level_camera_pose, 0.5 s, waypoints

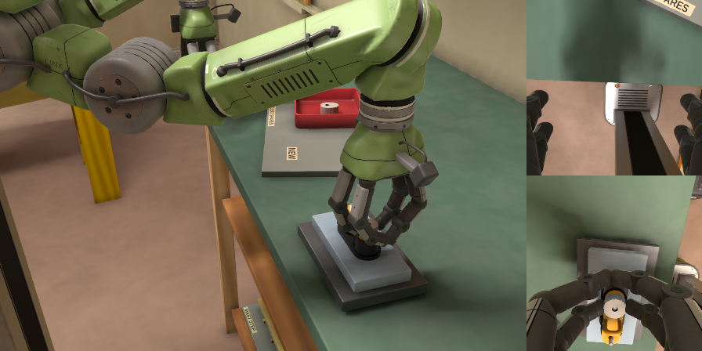R 127 408 560, 0 100 0, -93 0 -37, 0, tips 19 -8 142, 18 3 140, -18 17 145, -18 -16 146. L -141 396 1088, 0 100 0, 30 0 -95, 126, tips 18 74 147, 18 -74 147, -18 -74 147, -18 74 147. Base. Camera 491, -2 50 87, 100 3 0
R532602390500600500407500463000t500500500i500500500m500500500r500500500 L465599522500600500530500405126t500500500i500500500m500500500r500500500 B500500500

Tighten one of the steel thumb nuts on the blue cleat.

R530602390501600500400501493014t500492502i500509504m500495499r500507498
